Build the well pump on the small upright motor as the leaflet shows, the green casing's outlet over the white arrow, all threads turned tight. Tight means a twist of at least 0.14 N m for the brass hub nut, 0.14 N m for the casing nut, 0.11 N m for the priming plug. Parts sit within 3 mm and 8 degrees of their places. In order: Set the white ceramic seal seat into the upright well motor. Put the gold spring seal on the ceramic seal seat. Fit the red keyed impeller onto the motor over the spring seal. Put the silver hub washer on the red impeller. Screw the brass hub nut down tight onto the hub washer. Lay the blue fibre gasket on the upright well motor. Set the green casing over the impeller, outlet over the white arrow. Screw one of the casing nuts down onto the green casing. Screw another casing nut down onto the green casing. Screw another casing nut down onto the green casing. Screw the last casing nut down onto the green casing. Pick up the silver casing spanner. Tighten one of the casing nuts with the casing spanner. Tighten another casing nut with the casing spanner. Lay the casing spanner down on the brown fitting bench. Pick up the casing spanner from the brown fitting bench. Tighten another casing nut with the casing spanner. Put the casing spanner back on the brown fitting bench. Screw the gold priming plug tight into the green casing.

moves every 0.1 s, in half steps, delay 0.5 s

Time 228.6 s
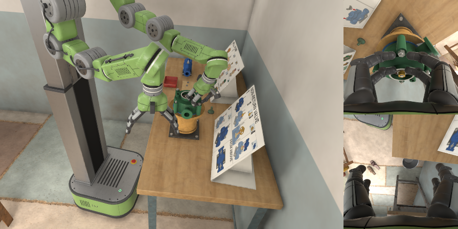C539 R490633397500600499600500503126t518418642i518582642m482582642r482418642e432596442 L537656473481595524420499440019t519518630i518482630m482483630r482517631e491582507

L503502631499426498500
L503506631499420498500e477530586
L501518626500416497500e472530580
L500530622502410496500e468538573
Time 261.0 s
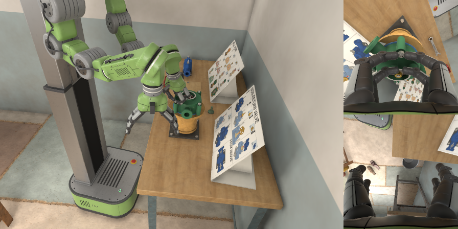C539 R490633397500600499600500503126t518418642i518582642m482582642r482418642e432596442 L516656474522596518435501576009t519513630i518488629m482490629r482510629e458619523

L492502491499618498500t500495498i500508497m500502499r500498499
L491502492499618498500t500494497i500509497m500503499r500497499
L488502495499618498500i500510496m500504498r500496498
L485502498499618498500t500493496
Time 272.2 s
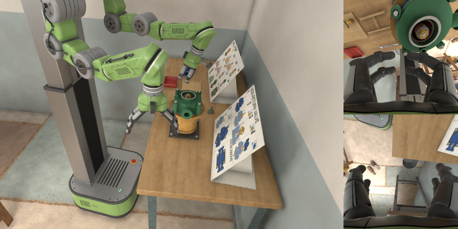C539 R490633397500600499600500503126t518418642i518582642m482582642r482418642e432596442 L526641504474596504483499401021t519519631i518481631m482482630r482519630e473588537

L515524572503400497500
L512526569503398497500
L508532567503398500500
L508534564503398500500
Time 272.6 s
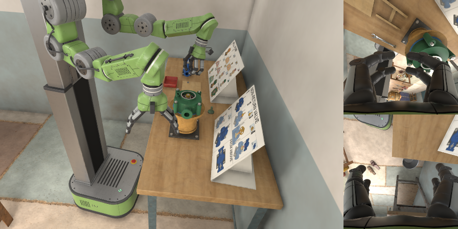C539 R490633398500600499600500503126t518418642i518582642m482582642r482418642e432596442 L534642520480597485557499418021t519519631i518481631m482482630r482519630e471597547

L506536561504398502500
L503536561504398502500
L500536558504398502500
L499536559503396503500
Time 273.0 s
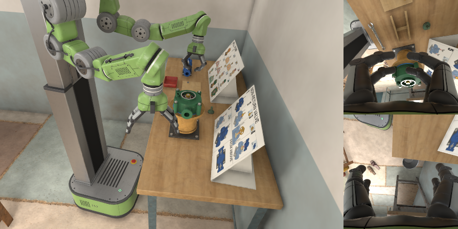C539 R490633398500600499600500503126t518418642i518582642m482582642r482418642e432596442 L538648535496597477598499481021t519519631i518481631m482482630r482519630e464607554

L499536559503396503500
L498538558503398503500
L495538558503398503500
L492538558500398503500
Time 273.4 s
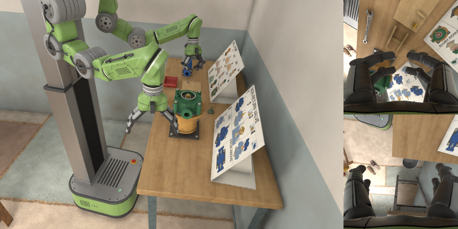C539 R490633398500600499600500503126t518418642i518582642m482582642r482418642e432596442 L539656549511598483584500555021t519519631i518481631m482482630r482519630e457617556

L492538558500398503500
L490540559500398503500
L489542557500398503500
L488544559497396503500
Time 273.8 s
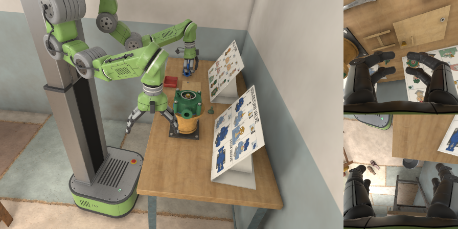C539 R490633398500600499600500503126t518418642i518582642m482582642r482418642e432596442 L539664562517598496521500598021t519519631i518481631m482482630r482519630e454623557

L489544560497398503500
L489546563498398501500
L497550569497398500500
L508552576497400500500
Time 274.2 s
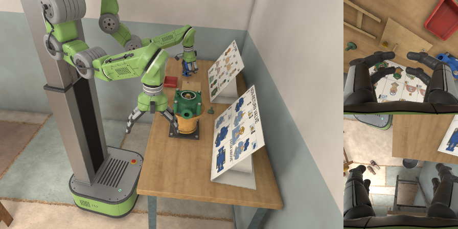C539 R490633398500600499600500503126t518418642i518582642m482582642r482418642e432596442 L538673575513599508446501584021t519519631i518481631m482482630r482519630e455626558

L513554576497408500500
L514554573499420498500
L511548555500446497500
L506536532500472497500
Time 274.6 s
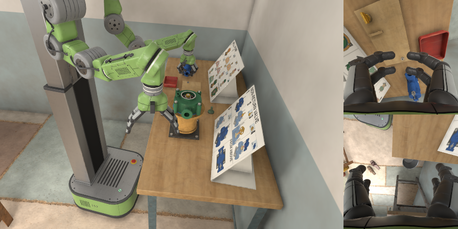C539 R490633398500600499600500503126t518418642i518582642m482582642r482418642e432596442 L535684589503599512402500522021t519519631i518481631m482482630r482519630e460627562

L501518513
L498504501502498499500
hold
hold
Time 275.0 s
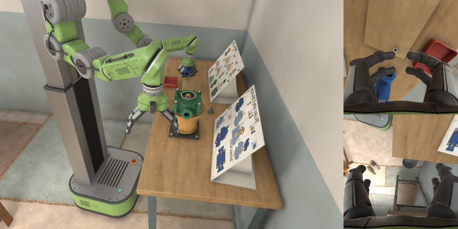C539 R490633398500600499600500503126t518418642i518582642m482582642r482418642e432596442 L538696605495599509409499459021t519519631i518481631m482482630r482519630e471624570

hold
hold
L499498498
hold
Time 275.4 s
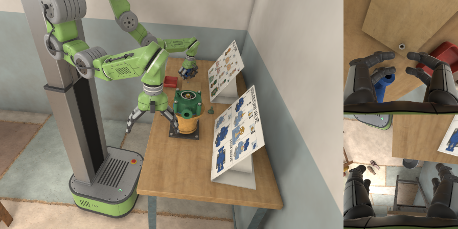C539 R490632398500600499600500503126t518418642i518582642m482582642r482418642e432596442 L539700608495599509413500451021t519519631i518481631m482482630r482519630e472624571

L499498498
hold
L499498498
hold
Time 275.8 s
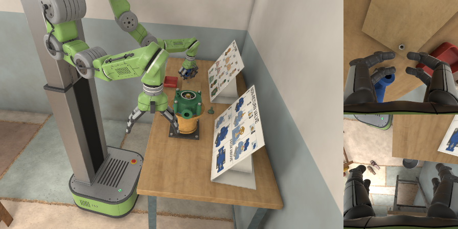C539 R490633398500600499600500503126t518418642i518582642m482582642r482418642e432596442 L539700608495599509412500452021t519519631i518481631m482482630r482519630e472624571

L499508498
L499526498
L497534497
L496532498
L497520500t500494500i500505500m500505500r500495500
hold
Li500505500r500495500
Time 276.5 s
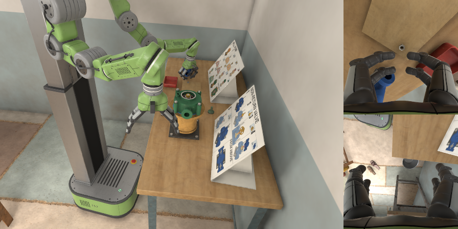C539 R490633398500600499600500503126t518418642i518582642m482582642r482418642e432596442 L539702607495599509412500452021t519519631i518481631m482482630r482519630e473624571

Lt500497500i500505500m500505500r500495500
Lt500497500i500505500m500505500r500495500
Lt500502500i500499500r500495500
Lm500505500r500495500
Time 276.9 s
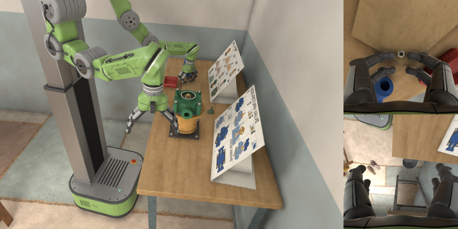C539 R490633398500600499600500503126t518418642i518582642m482582642r482418642e432596442 L539708607495599509412500452016t519516631i518483631m482484630r482517630e474623572

Li500499499m500505500r500495500
Lm500505500r500495500
Lt500497500i500504499m500502499r500498499
Lt500496499i500506498m500503497r500497497
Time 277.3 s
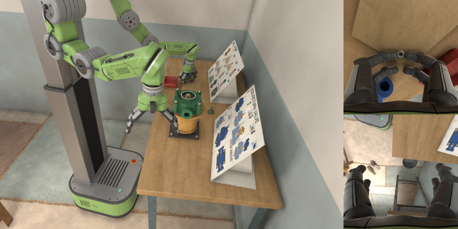C539 R490633398500600499600500503126t518418642i518582642m482582642r482418642e432596442 L539707607495599509412500452009t519512631i518487631m482490630r482511630e474623572

Lt500496499r500496497
Lt500496499
hold
hold
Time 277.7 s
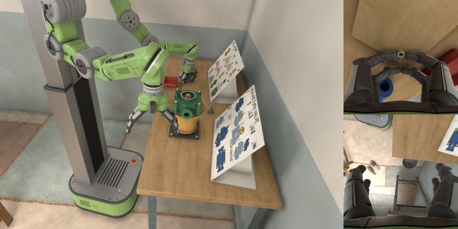C539 R490633398500600499600500503126t518418642i518582642m482582642r482418642e432596442 L539708607495599509412500452012t519514630i518486630m482493631r482507631e474624572

hold
hold
L500498500
L500494500
L497492500
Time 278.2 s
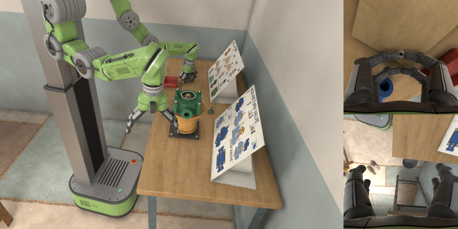C539 R490633398500600499600500503126t518418642i518582642m482582642r482418642e432596442 L539707607495599509412500452008t519512631i518488630m482493630r482506630e474624572

L497490500
L497484500
L499472496
L499462490
L503446470500504500500
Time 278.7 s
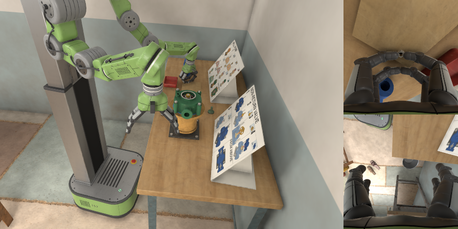C539 R490633398500600499600500503126t518418642i518582642m482582642r482418642e432596442 L539707607495599509412500452007t519512631i518488630m482493630r482506630e473624572

L505436451500508500500
L507426435500512500500
L506422425498514501500
L508420421500516503500
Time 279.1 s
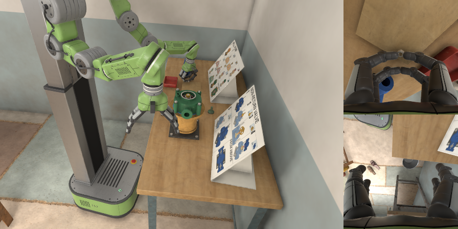C539 R490633398500600499600500503126t518418642i518582642m482582642r482418642e432596442 L539702607496599509412501452007t519511631i518488630m482493630r482506630e472624571

L510420420500518503500
L510420420498518501500
L508420421498518501500
L508420421498518501500
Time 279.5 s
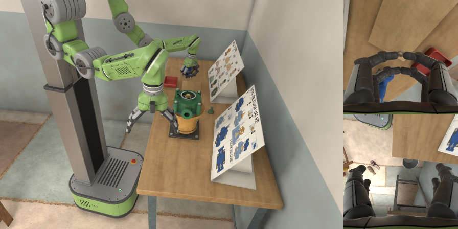C539 R490633398500600499600500503126t518418642i518582642m482582642r482418642e432596442 L540688595497599510409501458007t519511631i518488630m482493630r482506630e468625565

L509422423498516501500
L511426427498514501500
L507436435500512503500
L505450451500508503500
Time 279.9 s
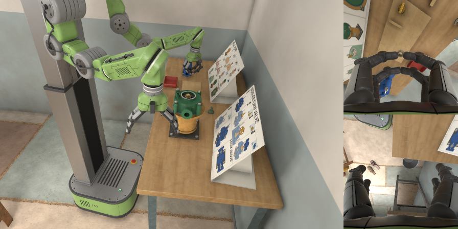C539 R490633398500600499600500503126t518418642i518582642m482582642r482418642e432596442 L543671578498599510405501470007t519511631i518488630m482493630r482506630e469622559

L502464466498504501500
L501480483
L499494496
Le492476499
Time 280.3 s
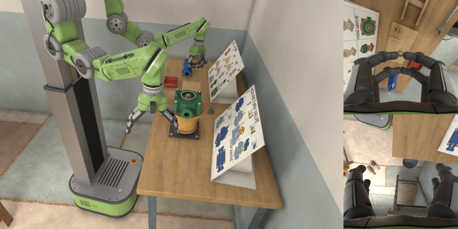C539 R490633397500600499600500503126t518418642i518582642m482582642r482418642e432596442 L545654562499599510402501481007t519511631i518488631m482493630r482506630e473615554

hold
hold
hold
L496498501
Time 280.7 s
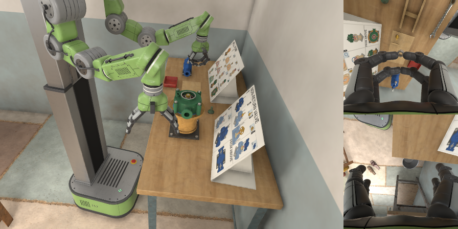C539 R490633397500600499600500503126t518418642i518582642m482582642r482418642e432596442 L546648555498599510401500484007t519511631i518488631m482493630r482506630e474611553

hold
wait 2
B500498501
B500492502
B501482504
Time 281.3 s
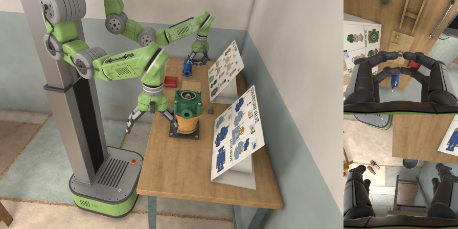C539 R490633397500600499600500503126t518418642i518582642m482582642r482418642e432596442 L546648555498600510401500484007t519511631i518488631m482493630r482506630e474611553

B501473505
B501464507
B502456509
B502450511
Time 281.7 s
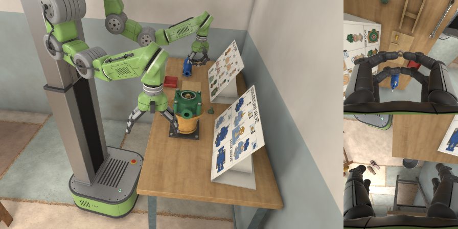C539 R490632397500600499600500503126t518418642i518582642m482582642r482418642e432596441 L545648555498600510401500484007t519511631i518488631m482493630r482506630e473611552

B502446511
B503443512
B503440513
B503439513
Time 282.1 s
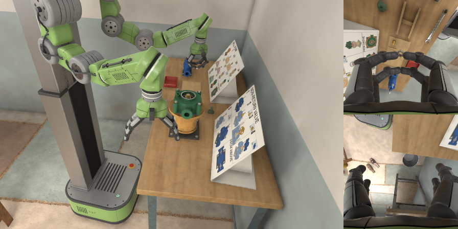C539 R489632384500600499600500506126t518418642i518582642m482582642r482418642e431596427 L541648543498600510402500482007t519511631i518488631m482493630r482506630e469611538

B503440512
B502442512
B502446511
B502451510
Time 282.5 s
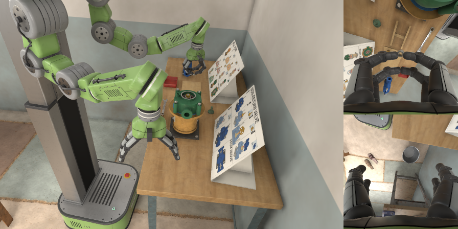C539 R489632363500600499600500509126t518418642i518582642m482582642r482418642e429596404 L535648524498600510402500478007t519511631i518488631m482493630r482506630e464611516

B502459509
B501466508
B501474506
B501483504
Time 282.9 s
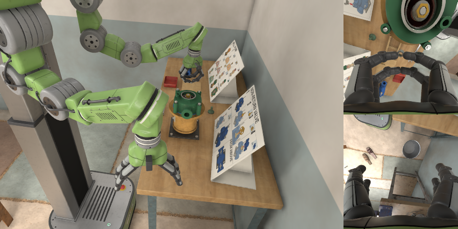C539 R490633340500600499599500513126t518418642i518582642m482582642r482418642e428596380 L530648503497599510403500475007t519511631i518488631m482493630r482506630e459611494

B500492501
hold
hold
hold
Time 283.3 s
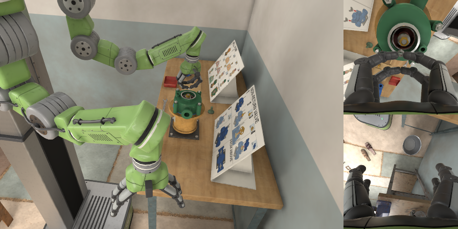C539 R491633327500600499599500515126t518418642i518582642m482582642r482418642e428596365 L527648491497599510404500472007t519511631i518488631m482493630r482506630e456611480

hold
hold
L508498506
L520498517e522490510
